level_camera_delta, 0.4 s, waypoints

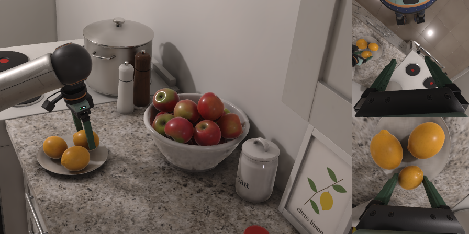R -196 866 1308, 18 98 6, -53 5 85, 67. L -555 567 1369, 0 100 0, -95 0 32, 80. Camera 920, 4 51 86, 100 -7 0

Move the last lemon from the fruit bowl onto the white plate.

R500511499500500500497 L500500500
